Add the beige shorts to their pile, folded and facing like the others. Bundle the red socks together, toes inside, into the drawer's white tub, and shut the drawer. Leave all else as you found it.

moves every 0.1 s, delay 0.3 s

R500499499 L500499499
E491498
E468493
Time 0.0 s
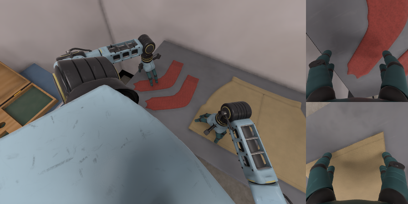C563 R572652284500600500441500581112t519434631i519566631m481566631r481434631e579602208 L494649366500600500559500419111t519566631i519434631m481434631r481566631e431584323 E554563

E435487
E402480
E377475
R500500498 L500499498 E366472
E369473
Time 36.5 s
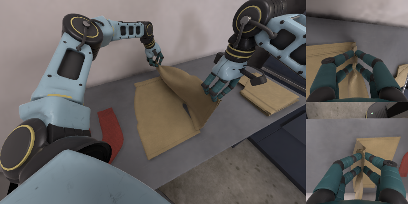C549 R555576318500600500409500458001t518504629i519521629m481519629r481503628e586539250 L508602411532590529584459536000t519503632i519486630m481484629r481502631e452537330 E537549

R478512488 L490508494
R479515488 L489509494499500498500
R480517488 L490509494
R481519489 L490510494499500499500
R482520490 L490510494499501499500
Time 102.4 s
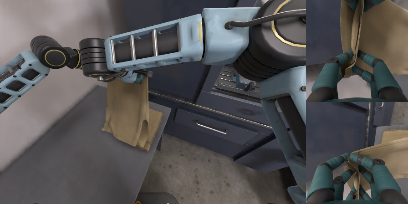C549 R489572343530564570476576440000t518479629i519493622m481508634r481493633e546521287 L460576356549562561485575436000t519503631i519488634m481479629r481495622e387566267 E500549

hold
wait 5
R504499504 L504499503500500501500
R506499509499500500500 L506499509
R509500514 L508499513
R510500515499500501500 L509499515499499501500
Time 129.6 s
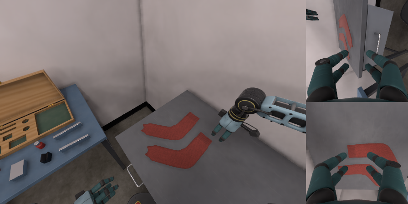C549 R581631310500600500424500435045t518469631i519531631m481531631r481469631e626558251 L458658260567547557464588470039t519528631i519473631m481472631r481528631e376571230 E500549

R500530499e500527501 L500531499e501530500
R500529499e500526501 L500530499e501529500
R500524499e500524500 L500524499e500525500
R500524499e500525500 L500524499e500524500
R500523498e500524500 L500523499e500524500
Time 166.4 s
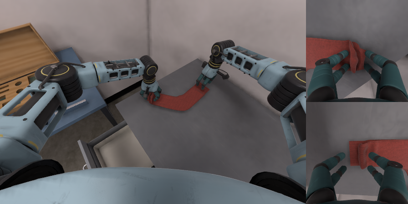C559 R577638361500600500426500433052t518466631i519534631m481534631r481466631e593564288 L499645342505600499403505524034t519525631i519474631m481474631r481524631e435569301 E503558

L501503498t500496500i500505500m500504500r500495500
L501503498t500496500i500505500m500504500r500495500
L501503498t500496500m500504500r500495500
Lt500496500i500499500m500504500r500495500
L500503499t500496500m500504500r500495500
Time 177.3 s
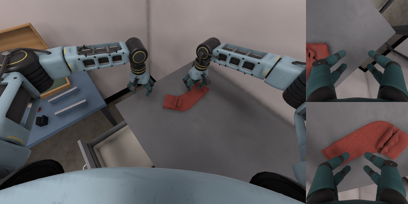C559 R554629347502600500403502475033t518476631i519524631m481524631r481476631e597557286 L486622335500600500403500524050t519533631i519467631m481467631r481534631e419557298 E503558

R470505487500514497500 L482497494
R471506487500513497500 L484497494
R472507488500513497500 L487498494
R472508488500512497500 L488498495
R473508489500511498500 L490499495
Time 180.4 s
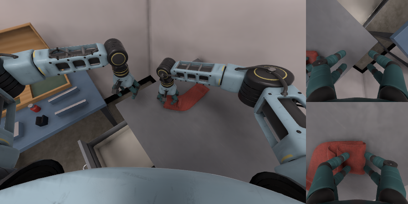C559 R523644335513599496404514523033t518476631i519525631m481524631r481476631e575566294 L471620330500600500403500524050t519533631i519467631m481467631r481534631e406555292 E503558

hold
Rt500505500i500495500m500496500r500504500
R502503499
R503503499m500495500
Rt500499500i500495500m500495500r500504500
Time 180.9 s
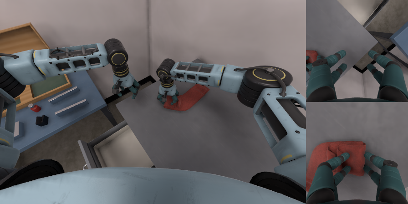C559 R523644335514599496404514523032t518476631i519524631m481524631r481476631e575566295 L471620330500600500403500523050t519533631i519467631m481467631r481534631e406555292 E503558

R502503499t500499500i500495500r500504500
R502503498i500495500m500495500
R503503498i500495500m500495500r500504500
R504503498i500495500m500495500r500504500
Ri500495500m500495500r500504500
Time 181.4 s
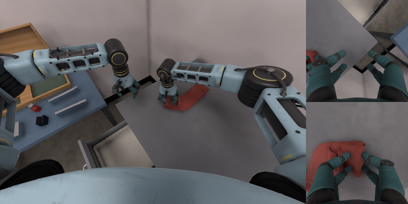C559 R524644335514599496404514523023t518478631i519518631m481518631r481480631e575566295 L471620330500600500403500523050t519533631i519467631m481467631r481534631e406555292 E503558

R504503498i500495500m500495500r500499500
Ri500495500m500495500
R504503498i500494500m500494500
Ri500494500m500494500
R504503498i500494500m500494500
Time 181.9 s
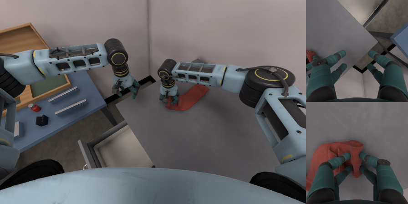C559 R525644335514599497404514523017t518479631i519511631m481512631r481482631e576566295 L471620330500600500403500523050t519533631i519467631m481467631r481534631e406555292 E503558

Ri500494499m500493499
R503503498i500493499m500493499
Rt500504499i500491496m500491496r500507498
Rt500516494i500477485m500476485r500524490
Rt500525489i500466472m500465472r500537479
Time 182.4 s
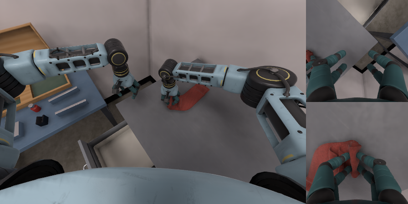C559 R525644335514599497404514523010t518478631i519504632m481506632r481480631e577566294 L471620330500600500403500523050t519533631i519467631m481467631r481534631e406555292 E503558

Rt500527487i500465469m500463468r500540475
hold
Rr500538476
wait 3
R502498499
R502493498500499502500e505494500
R503489498
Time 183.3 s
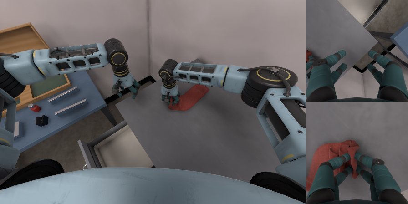C559 R526644335514599497404514523003t518481629i519500630m481503631r481483630e577566294 L471620330500600500403500523050t519533631i519467631m481467631r481534631e406555292 E503558

R504487498501498503500
R505485498501498503500
R506485497501498503500
R507484497500496503500
R509484497500493503500
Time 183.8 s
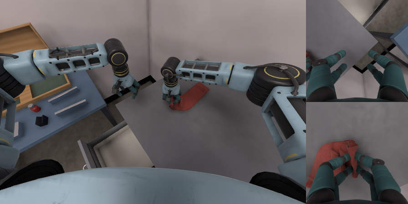C559 R527641334511599498403511522003t518482629i519500630m481503631r481483630e580563294 L471620330500600500403500523050t519533631i519467631m481467631r481534631e406555291 E503558

R511484496500490504500
R513484496500488505500
R514485496500487505500
R515488497500486505500
R515492498500485506500
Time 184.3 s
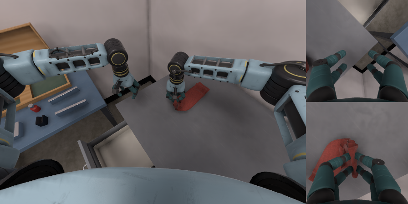C559 R531633333505600499401505510003t518482629i519501630m481503631r481483630e589559291 L471620330500600500403500523050t519533631i519467631m481467631r481534631e406555291 E503558

R515495500499485506500
R514497501499485507500
R514497502499484506500
R514498501499484506500
R513498502498485506500
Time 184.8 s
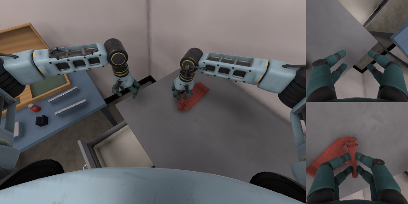C559 R536630333497600499401497490003t518482629i519501630m481503631r481484629e596558287 L471620330500600500403500523050t519533631i519467631m481467631r481534631e405555292 E503558

R512499502498485507500
R512500502498486507500
R511502503497487507500
R510503503497488507500
R510505505496488507500
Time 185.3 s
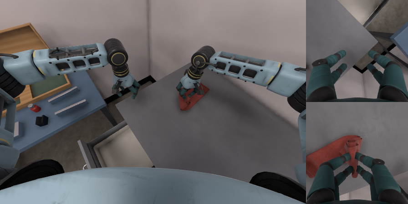C559 R542629334487599495406486468003t519482629i519501630m481503631r481484629e601559284 L471620330500600500403500523050t519533631i519467631m481467631r481534631e405555292 E503558

R509506505497489507500
R508507505497490507500
R507507505497490507500
R506507505497491506500
R505507505498492505500
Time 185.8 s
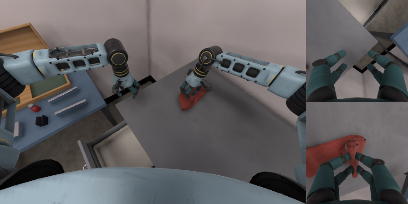C559 R546631336478597487416474452002t519482629i519501630m481503631r481484629e602562283 L471620330500600500403500523050t519533631i519467631m481467631r481534631e405555292 E503558

R503504503499495503500
hold
R500500499
R500500499500499500500
hold
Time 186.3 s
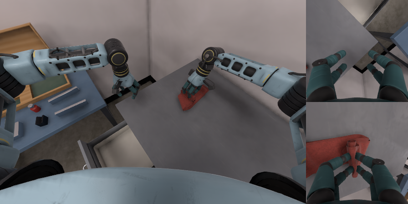C559 R548634338472594480424466445002t519482629i519501630m481503631r481484629e600565284 L471620330500600500403500523050t519533631i519467631m481467631r481534631e405555291 E503558

hold
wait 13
R502501500499499501500
R504503502499499502500
R505506503498499504500
R506507504498499504500
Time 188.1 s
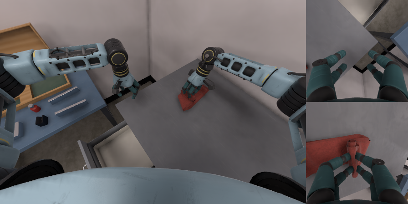C559 R548634338473594480424466444002t519482629i519501630m481503631r481484629e600565284 L471620330500600500403500523050t519533631i519467631m481467631r481534631e405555292 E503558

R507508504498498504500
R507507505499498504500
R506507504499498504500
R505505503499499503500
R503504501499499502500
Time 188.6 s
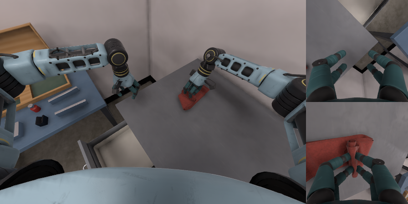C559 R551637340468592476427460444002t519482629i519501630m481503631r481485629e597567285 L471620330500600500403500523050t519533631i519467631m481467631r481534631e405555292 E503558

Rr500536477
hold
R500499499500500500500t500524489
hold
hold
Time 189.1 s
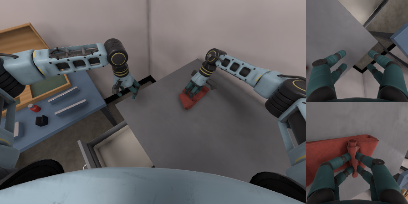C559 R552639342465590474430456444002t519482629i519501630m481503631r481485629e595569286 L471620330500600500403500523050t519533631i519467631m481467631r481534631e405555292 E503558

R501499499501500499500i500466470m500464469r500536478
R501499500502500498500t500515494i500478483m500476482r500526487
R501499500502500498500t500498501i500507498m500505497r500502499
R501498500502500498500t500486502i500529501m500527500r500485502
R501498499502500497500t500483503i500532501m500530500r500481502
R501498499502500497500t500485502i500528501m500528500r500480502
R501498499502499497500t500495501i500512500m500512500r500491501
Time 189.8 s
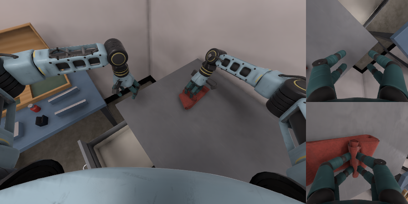C559 R553639342467591476429459443014t519479630i519509630m481511630r481483629e596568286 L471620330500600500403500523050t519533631i519467631m481467631r481534631e405555292 E503558

R501498500502500498500i500503500m500503500
R501498500502500498500t500501500r500501500
R501499500502500497500m500498500
R501499500502500497500m500499500
R501499500502500497500
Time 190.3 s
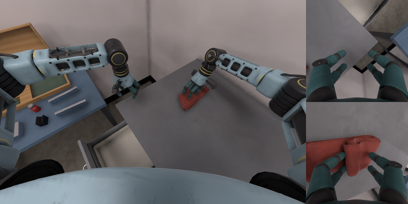C559 R554639343470593478427463442051t519466632i519534631m481534631r481466631e597567285 L471620330500600500403500523050t519533631i519467631m481467631r481534631e405555292 E503558

R501498499502500498500
R501497499502500497500
R502494500504500495500
R503489501505500493500
R505486503507500491500
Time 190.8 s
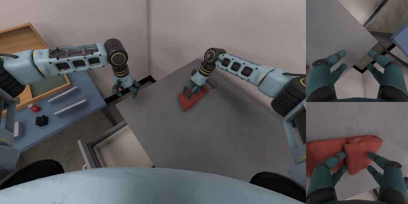C559 R554638343474595481426468441051t519467632i519533631m481533631r481467631e597566285 L471620330500600500403500523050t519533631i519467631m481467631r481534631e405555292 E503558

R506484504507500491500
R509483506506499491500
R510483507505498493500
R512485509504498494500
R513490510504499495500
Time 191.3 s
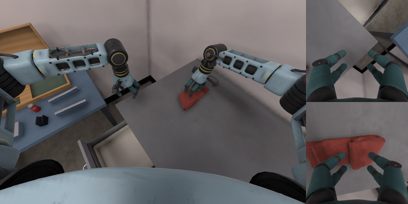C559 R556633345485598489423482439051t519467632i519533631m481533631r481467631e600563284 L471620330500600500403500523050t519533631i519467631m481467631r481534631e405555292 E503558

R515495511503499496500
R515498511503499497500
R516500511502499497500
R515501511502499497500
R514502510
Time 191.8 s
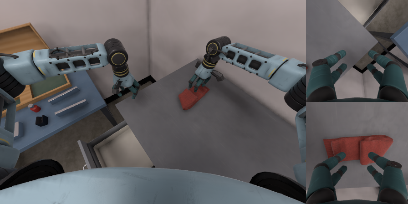C559 R562629350493600495423492436051t519467632i519533631m481533631r481467631e600559285 L471620330500600500403500523050t519533631i519467631m481467631r481534631e405555292 E503558

R513503508502499498500
R509502505
hold
hold
hold
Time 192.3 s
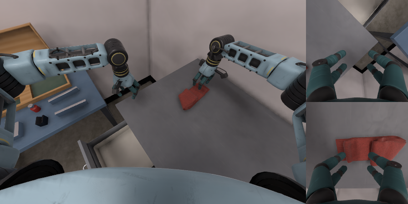C559 R569630355497600498424496435051t519467632i519533631m481533631r481467631e598559286 L471620330500600500403500523050t519533631i519467631m481467631r481534631e405555291 E503558

hold
hold
R499499499
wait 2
R502501501t500505500i500495500m500495500r500505500
R506503503
R508506504t500505500i500495500m500495500r500505500
R509507505t500504499i500494499m500494499r500506499
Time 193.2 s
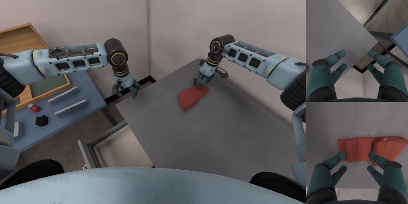C559 R569630355497600498424497435050t519467632i519533631m481533631r481467631e598559286 L471620330500600500403500523050t519533631i519467631m481467631r481534631e405555292 E503558

R510508505500500501500t500510497i500486496m500486497r500514496
R510508505t499500500i500499500m500499500r500501500
R509509505t500497501i500503501m500503501r500497501
R507511504500500500500t500495501
R506512503
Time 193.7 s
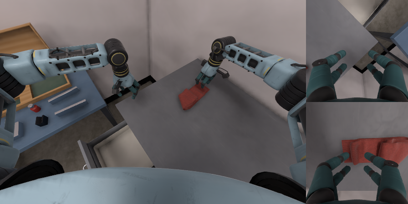C559 R573633358497600497424496435029t519477630i519522629m481522630r481478630e596561287 L471620330500600500403500523050t519533631i519467631m481467631r481534631e405555291 E503558

R504512502500500500500
R503512501
R503512501
R502512500
R501512500
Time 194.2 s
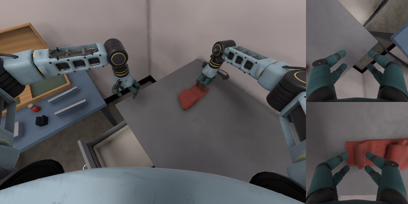C559 R576638360496600497424495435038t519472631i519527631m481527631r481473631e593564288 L471620330500600500403500523050t519533631i519467631m481467631r481534631e405555291 E503558

R501512499
R501510499
R500506499
hold
Rr500499500
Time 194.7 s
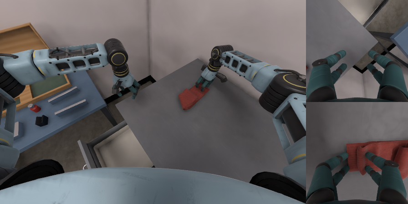C559 R577644360496600497424495435039t519472631i519527631m481527631r481473631e590567289 L471620330500600500403500523050t519533631i519467631m481467631r481534631e405555291 E503558

Ri500501500
hold
Rt500505500i500495500m500495500r500505500
R499502498
Rt500505500r500505500
R499502497t500505500i500495500m500495500r500505500
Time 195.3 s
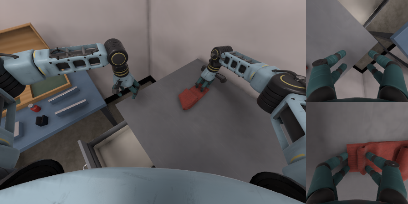C559 R577645361496600497424495435039t519473631i519527631m481527631r481473631e589568290 L471620330500600500403500523050t519533631i519467631m481467631r481534631e405555292 E503558

R499502497t500505500m500495500r500505500
R499502497t500505500i500496500r500505500
R499502497t500505500i500496500m500496500r500505500
R499502497t500505500i500496500m500496500r500505500
R499502497t500505500i500496500m500496500r500505500
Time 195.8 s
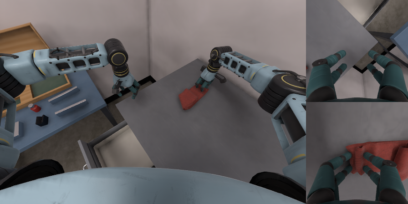C559 R576645360496600497424495435025t519481631i519522631m481522631r481481631e590567289 L471620330500600500403500523050t519533631i519467631m481467631r481534631e406555292 E503558

R499502498t500505500i500501500m500496500r500505500
R499503498t500505500m500496500r500505500
R498503497t500505500m500496500r500505500
R498502497t500505500m500501500r500505500
R498502497t500505500i500502501r500506500
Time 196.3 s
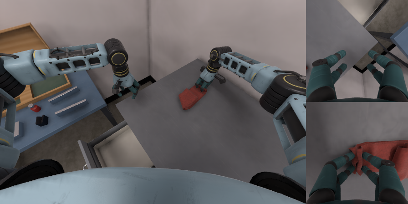C559 R576645360496600497424495435014t519488631i519519630m481518631r481487631e591567289 L471620330500600500403500523050t519533631i519467631m481467631r481534631e406555292 E503558

R498502497t500505500r500506500
R498502496t500505500r500506500
R498502496t500505500r500507499
Rt500506497i500493498m500493498r500510495
Rt500516490i500476490m500476490r500525484
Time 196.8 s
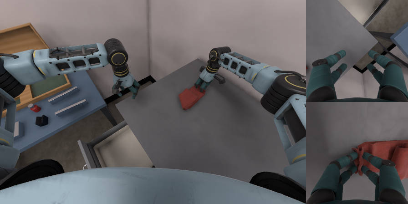C559 R575645359496600497424495435008t519495631i519519630m481517630r481493632e591567288 L471620330500600500403500523050t519533631i519467631m481467631r481534631e405555292 E503558

Rt500524483i500463479m500463479r500535472
Rt500526481i500460475m500460474r500538467
hold
Ri500462476
R500498498m500462475
R500493498
R499489498
R498486497500500499500
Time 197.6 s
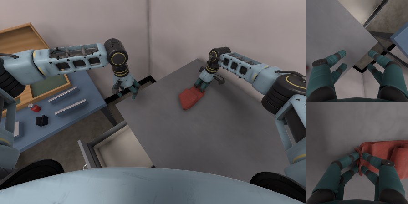C559 R574645359496600497424495435001t519499630i519516629m481515630r481498631e592567288 L471620330500600500403500523050t519533631i519467631m481467631r481534631e405555292 E503558

R497485496
R497485496501500499500
R496485496502501498500
R495485495502501497500e505489499
R493485493502501497500e506488498
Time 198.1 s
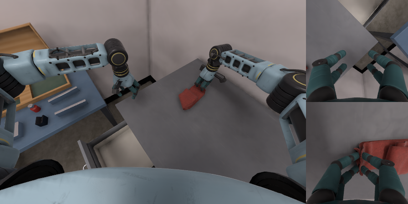C559 R574641358497600497424496435001t519499630i519516629m481515630r481498631e594565287 L471620330500600500403500523050t519533631i519467631m481467631r481534631e405555291 E503558

R490484492503501496500
R489486490503501496500
R488487490503501495500
R487489489504501495500
R486491489504501495500
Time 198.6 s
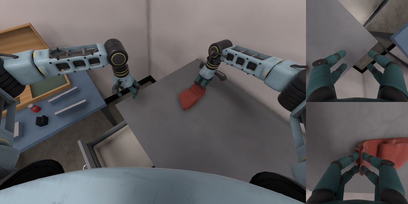C559 R571634356501600501423501436001t519499630i519516629m481515630r481498631e598560286 L471620330500600500403500523050t519533631i519467631m481467631r481534631e405555291 E503558

R484493488504501495500
R483494488504501494500
R484496488504501494500
R484499488505501493500t500526481
R485502488505500493500
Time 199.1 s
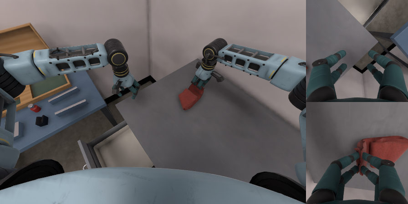C559 R566630352509599507423511437001t519499630i519516629m481515630r481497631e600557285 L471620330500600500403500523050t519533631i519467631m481467631r481534631e405555292 E503558

R485505488505500493500
R486507489505500493500
R487508489505500493500r500538467
R488508490505500493500
R489508491505500494500
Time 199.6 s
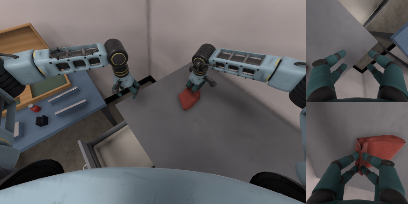C559 R559630347519597514424524439001t519498630i519516629m481515630r481497631e599555286 L471620330500600500403500523050t519533631i519467631m481467631r481534631e405555292 E503558

R490508492504500495500
R491509492504500495500
R492509493504500495500
R493509494503500495500
R495505496502500497500
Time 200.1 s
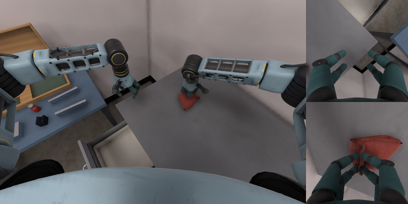C559 R554634343529593521427536442001t519498631i519516629m481514630r481497631e596557288 L471620330500600500403500523050t519533631i519467631m481467631r481534631e405555292 E503558

R498502497
hold
hold
hold
hold
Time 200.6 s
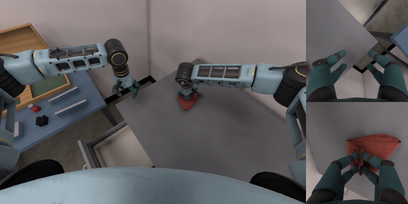C559 R551637342534591525429542443001t519498631i519516629m481514630r481497631e593558289 L471620330500600500403500523050t519533631i519467631m481467631r481534631e406555292 E503558

R498500498
R496501496
R495502495
R495502495
hold
hold
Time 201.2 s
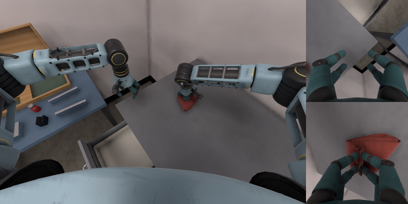C559 R551637341534591525429542443001t519498631i519516629m481514630r481497631e592558289 L471620330500600500403500523050t519533631i519467631m481467631r481534631e405555292 E503558

hold
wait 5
R499499498499500502500
R498499498497500504500t500519486i500469482m500469481r500531475
R498499498496500506500t500497497i500489496m500490495r500505493
R499499498496500506500t500477501i500512502m500513501r500477500
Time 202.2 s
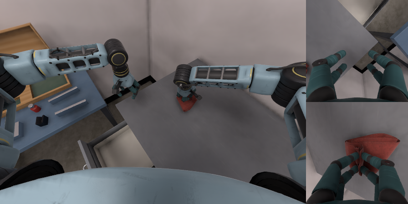C559 R550638340534591525429542443001t519498631i519516629m481514630r481497631e592559290 L471620330500600500403500523050t519533631i519467631m481467631r481534631e405555292 E503558

R499499498496500506500t500471501i500519503m500520502r500471500
R499499498495500506500t500472500i500522502m500523502r500469500
R498499498495500506500t500487500i500512501m500513501r500484500
R499499498495500506500t500497500m500504500r500495500
R499500497496500506500i500501500
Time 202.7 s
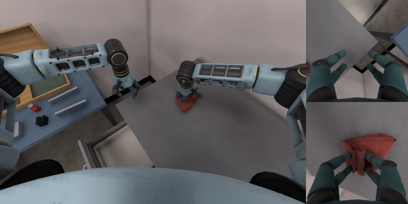C559 R549637339526595519426532441036t519474631i519526631m481526631r481476631e594559289 L471620330500600500403500523050t519533631i519467631m481467631r481534631e405555292 E503558

R499499498496500507500
R498499498496500507500
R498499498495500506500
R498499498496500506500
R498499497496500506500
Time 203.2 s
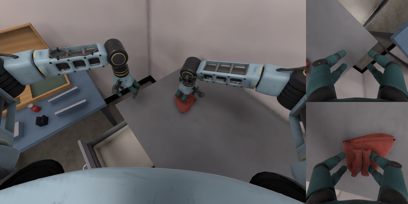C559 R548637339516598512424521439050t519467631i519533631m481533631r481466631e596560287 L471620330500600500403500523050t519533631i519467631m481467631r481534631e405555292 E503558

R495499494497500505500
R491499492498500503500
R489499490498500502500
R489498491498500502500e496498503
R492496493498501502500
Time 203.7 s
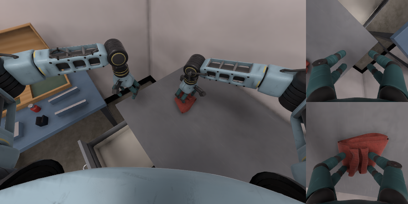C559 R546637337508599506422510438050t519467631i519533631m481533631r481467631e597560286 L471620330500600500403500523050t519533631i519467631m481467631r481534631e405555292 E503558

R496492496499501502500
R499487498498502503500
R501482499498503503500
R502481500498504503500
R504483501499505502500
